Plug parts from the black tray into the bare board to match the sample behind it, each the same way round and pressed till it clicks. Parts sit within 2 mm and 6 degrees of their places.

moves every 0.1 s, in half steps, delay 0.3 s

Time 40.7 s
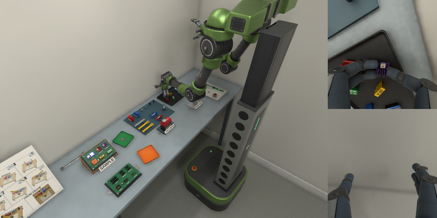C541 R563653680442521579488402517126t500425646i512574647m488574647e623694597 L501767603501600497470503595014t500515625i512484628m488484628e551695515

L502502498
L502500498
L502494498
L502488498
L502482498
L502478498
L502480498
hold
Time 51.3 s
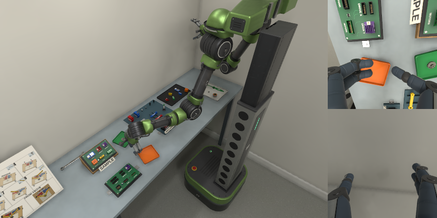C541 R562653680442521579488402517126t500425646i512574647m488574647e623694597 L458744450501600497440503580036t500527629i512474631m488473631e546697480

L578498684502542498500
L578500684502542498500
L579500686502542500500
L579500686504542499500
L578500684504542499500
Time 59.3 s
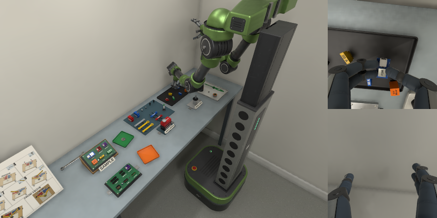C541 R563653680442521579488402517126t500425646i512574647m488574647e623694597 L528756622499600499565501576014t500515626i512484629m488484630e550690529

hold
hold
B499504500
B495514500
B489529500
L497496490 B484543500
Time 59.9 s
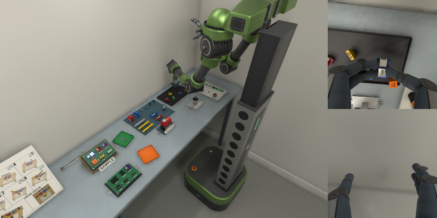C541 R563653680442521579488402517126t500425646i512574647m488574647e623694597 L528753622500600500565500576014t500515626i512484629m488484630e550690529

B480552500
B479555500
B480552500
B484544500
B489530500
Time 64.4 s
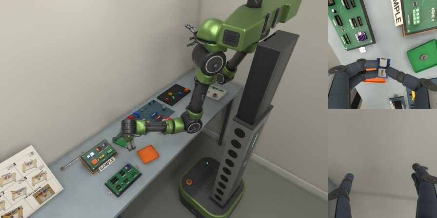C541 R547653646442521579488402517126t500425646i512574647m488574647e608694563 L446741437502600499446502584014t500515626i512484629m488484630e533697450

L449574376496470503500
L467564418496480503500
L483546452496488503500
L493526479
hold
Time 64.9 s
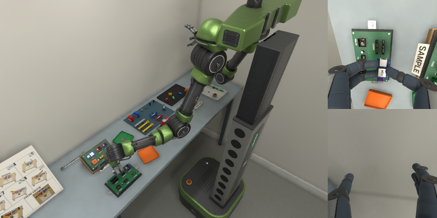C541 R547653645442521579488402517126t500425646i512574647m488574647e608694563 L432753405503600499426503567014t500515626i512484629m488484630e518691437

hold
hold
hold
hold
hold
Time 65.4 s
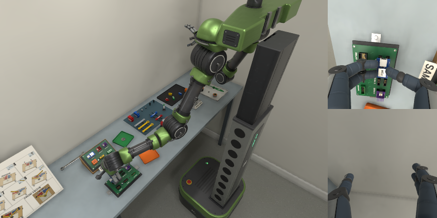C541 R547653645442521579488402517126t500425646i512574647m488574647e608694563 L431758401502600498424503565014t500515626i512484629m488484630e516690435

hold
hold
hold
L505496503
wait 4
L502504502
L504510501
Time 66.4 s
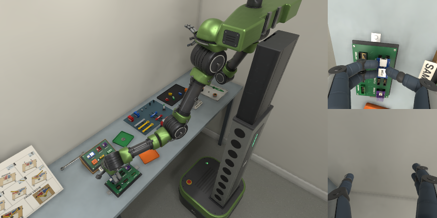C541 R547653645442521579488402517126t500425646i512574647m488574647e608694563 L431758401502600498424503565014t500515626i512484629m488484630e516690435

L505514503500500498500
L504512501
L502510502
L502510502
L502510502
L504512501
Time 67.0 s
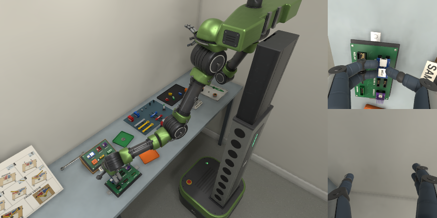C541 R547653645442521579488402517126t500425646i512574647m488574647e608694563 L431760402503600498424504565014t500515626i512484629m488484630e516690435

L504514501t500479485i500519487m500518490
L504518501
L506524501
L507530503
L509534503t500478483i500518489m500519489
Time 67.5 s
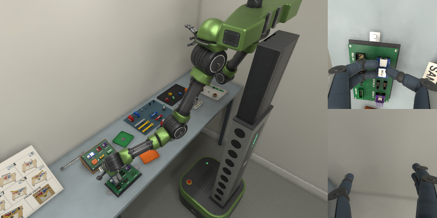C541 R548653646442521579488402517126t500425646i512574647m488574647e608693563 L431761402503600498424504565014t500515626i512484629m488484629e515690435

L509536503
L507524503
L509512503
L507506503
L506500501
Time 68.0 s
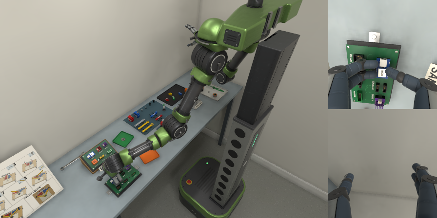C541 R548653646442521579488402517126t500425646i512574647m488574647e608693563 L431763402502600498424503565014t500514626i512483629m488483629e515689435

L506498501
hold
hold
hold
Lt500488492i500510495m500511495
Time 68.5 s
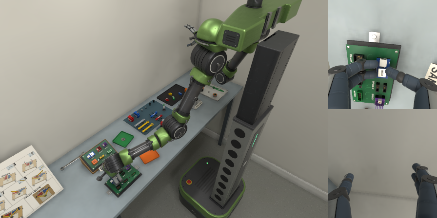C541 R547653645442521579488402517126t500425646i512574647m488574647e608694563 L431763402503600498424504565014t500514626i512484629m488484629e515690435

Lt500500499i500501500m500501500
Lt500502500i500499500m500499500
Lt500503500i500497500m500497500
Lt500504500i500495500m500495500
Lt500508502i500491501m500492501
Lt500511503m500493501
Lt500510504i500495501
Lt500505502
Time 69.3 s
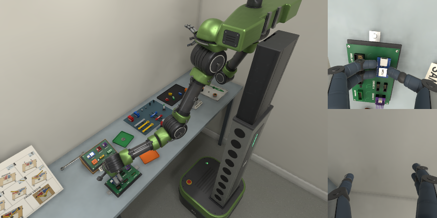C541 R547653645442521579488402517126t500425646i512574647m488574647e608694563 L431763402503600498424504565023t500519626i512479629m488479629e516690435

Lt500501501
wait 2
L502494500
L500490500
L503482508500502500500
L509474521500504500500
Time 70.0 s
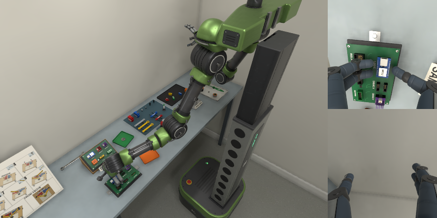C541 R547653645442521579488402517126t500425646i512574647m488574647e608694563 L431763402503600498424504565036t500527629i512475630m488475630e516690435

L522456549500508500500
L537432581500512500500
L550412618500518502500
L562402644500522502500
L569410663502524500500
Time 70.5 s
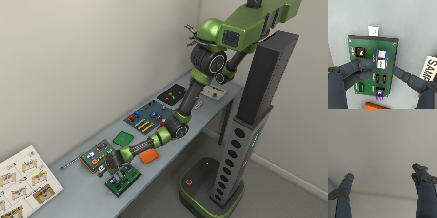C541 R547653645442521579488402517126t500425646i512574647m488574647e608694563 L433757408503600498426504567036t500527629i512475630m488475630e520692439

L572428671502526500500
L575454675502526498500
L575476675502526500500
L573490675502526500500
L573498675502526500500
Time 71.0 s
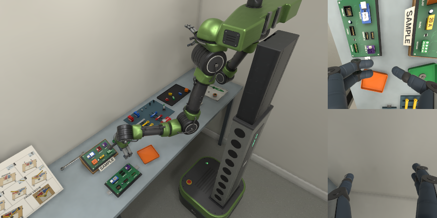C541 R547653646442521579488402517126t500425646i512574647m488574647e608694563 L446740439502600497438504578036t500527629i512475630m488475630e537698452

L573500675502526500500
L573500675502526500500
L573500675504528499500
L573500675504528499500
L573502675504528499500
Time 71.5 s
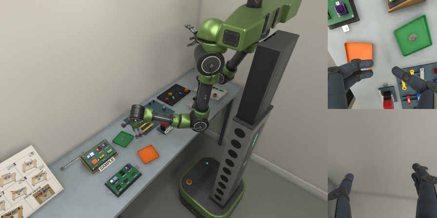C541 R547653646442521579488402517126t500425646i512574647m488574647e608694563 L460739475501600496453504588036t500527629i512475630m488475630e552699457

L573500675502526500500
L573500677502526500500
L573500677502526500500
L571500677504526499500
L573500677504526499500
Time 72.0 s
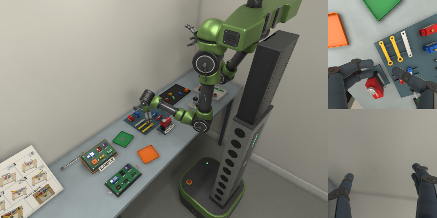C541 R548653646442521579488402517126t500425646i512574647m488574647e608694563 L474739510501600496470504595036t500527629i512475630m488475630e554699455

L571500677504526499500
L573500677502528500500
L573500677502528500500
L573500677502528500500
L573506677502526500500
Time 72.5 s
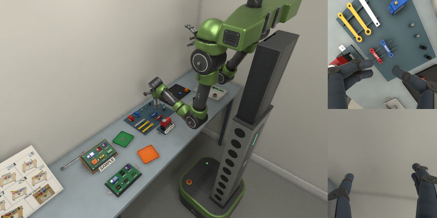C541 R547653646442521579488402517126t500425646i512574647m488574647e608694563 L488739545500600497488503599036t500527629i512475630m488475630e545699464

L573518677502526500500
L573538675502526500500
L570560671502526500500
L566576656502524500500
L556582629502520500500
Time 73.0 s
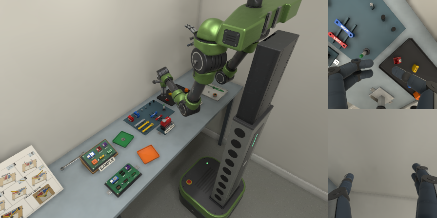C541 R548653646442521579488402517126t500425646i512574647m488574647e608694563 L502742580500600496507504600036t500527629i512475630m488475630e538694486

L540574593504514499500
L524556555504508499500
L512536526
hold
hold
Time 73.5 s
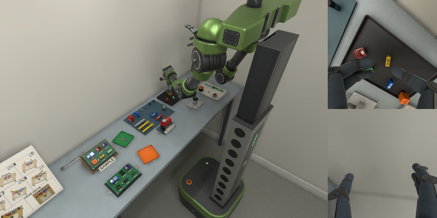C541 R548653646442521579488402517126t500425646i512574647m488574647e608694563 L513757605500600497519503598036t500527629i512475630m488475630e535682509

hold
hold
hold
hold
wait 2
L499498496
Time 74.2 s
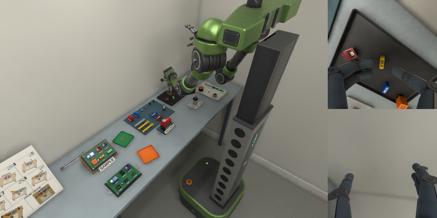C541 R548653646442521579488402517126t500425646i512574647m488574647e608694563 L513759607500600498520502598036t500527629i512475630m488475630e535681510

L499498494
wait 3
L497502496t500496500i500504500m500504500
L497506494500502500500t500495500
L497510494t500495500i500504500m500504500
L497512494t500495500i500504500m500504500
L499514496t500497499i500502500m500502500
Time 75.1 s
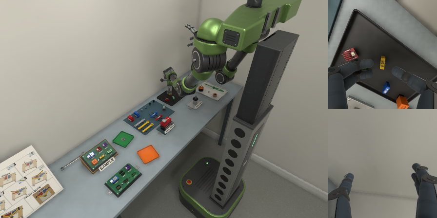C541 R548653646442521579488402517126t500425646i512574647m488574647e608694563 L513760606500600498520502598032t500525629i512476630m488476630e535681510

L499514496t500489494i500508497m500508497
L502512498t500497499i500502500m500502500
L502508498t500492496i500506498m500506498
Lt500504504i500498502m500498502
hold
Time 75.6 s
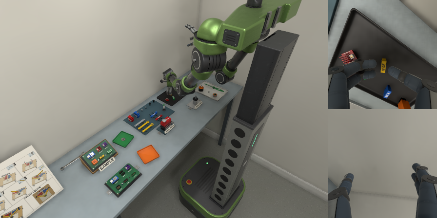C541 R548653646442521579488402517126t500425646i512574647m488574647e608694563 L512763606500600497521503598015t500516626i512483629m488483629e534680511

hold
L499498496t500497501i500504501m500504501
Lt500495500
Lt500495500i500505500m500505500
Lt500495500i500505500m500505500
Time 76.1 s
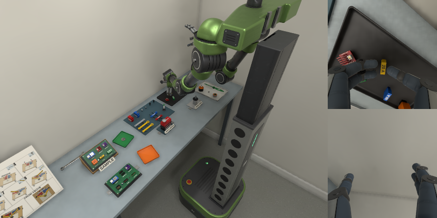C541 R548653646442521579488402517126t500425646i512574647m488574647e608694563 L513764606500600498521503598019t500518630i512482631m488482631e534680511

Lt500495500i500505500m500505500
Lt500495500i500505500m500505500
Lt500496497i500503498m500503498
hold
hold
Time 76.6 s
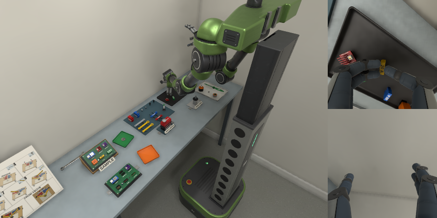C541 R548653646442521579488402517126t500425646i512574647m488574647e608694563 L512763606500600498521502598005t500511630i512489631m488489631e534680511

Lt500497499i500503499m500503499
hold
Lt500496499i500504499m500504499
L501498496t500496498i500504498m500504498
L502496498t500495498m500505498
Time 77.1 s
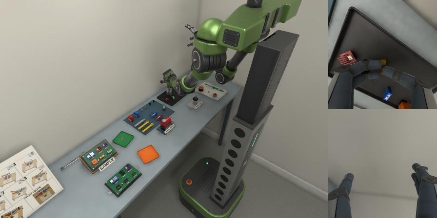C541 R548653646442521579488402517126t500425646i512574647m488574647e608694563 L512763606500600498521502598001t500509628i512490631m488491631e534680511

L502494498
L500488498t500494496i500505497m500505497
L500484498
L499480496t500492495i500506497m500506497
L499482496
L499486496t500491494i500507496m500507496
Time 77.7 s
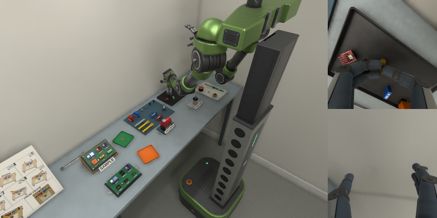C541 R548653646442521579488402517126t500425646i512574647m488574647e608694563 L512762606500600498521502598001t500509629i512491630m488491631e534681511

hold
hold
Lt500490493i500508496m500508495
hold
Lt500489492i500509495m500509495
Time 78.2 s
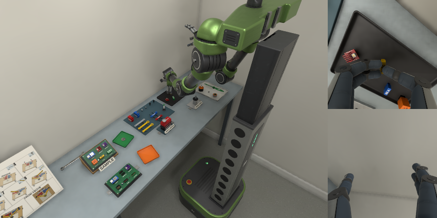C541 R548653646442521579488402517126t500425646i512574647m488574647e608694563 L512760606500600498521503598001t500509629i512491630m488491631e534681510

L499492490500498500500
L494480477500496500500
L484460446500492500500t500487491i500510494m500510494
L472432409500488502500
L460412370500482502500
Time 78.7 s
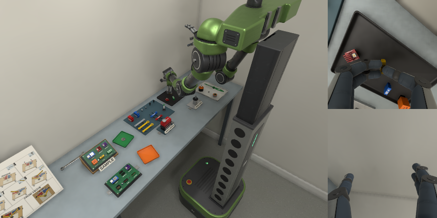C541 R548653646442521579488402517126t500425646i512574647m488574647e608694563 L512759605500600497520503598001t500509629i512491631m488491631e535682509

L449398340502476502500t500486490i500511494m500511494
L445402320502472500500
L441418311500472500500t500485489i500512493m500512493
L440444307500472500500
L440468307498472502500t500484488m500513493
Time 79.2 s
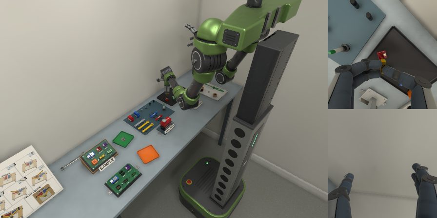C541 R548653646442521579488402517126t500425646i512574647m488574647e608694563 L504743581499600499508501600001t500509629i512491631m488491631e539694485

L441486309500472502500
L441496309500472502500t500483487i500513492m500514492
L441500309500472502500
L441500309500472500500t500483486i500514492m500514491
L441500309500470500500
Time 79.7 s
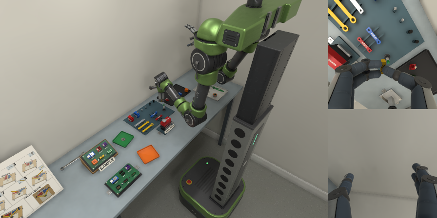C541 R548653646442521579488402517126t500425646i512574647m488574647e608694563 L492736543499600500488499599001t500509629i512491631m488491631e548699460

L441500309500470502500t500482485i500515491m500515490
L441500309498470502500
L441500309498472502500t500481484m500516490
L441502309500472502500
L441502309500472500500t500480483i500516490m500516489
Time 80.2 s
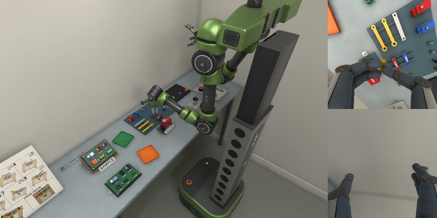C541 R548653646442521579488402517126t500425646i512574647m488574647e608694563 L480735505498600501468498595001t500509629i512491631m488491631e563699451

L441502309500472500500
L439500309500472500500t500479482m500517489
L438500307500472502500t500479481i500517489
L438500307500472502500
L440506307500472502500m500518488
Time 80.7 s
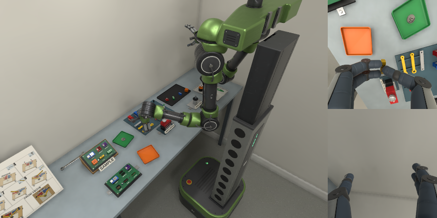C541 R548653646442521579488402517126t500425646i512574647m488574647e608694563 L468736467498600502451497587001t500509629i512491631m488491631e562699458

L440516307500470500500t500478480i500518488
L441534309500470500500
L441556311500472500500t500477479i500519488m500519487
L448572328500476500500
L456580355500480500500
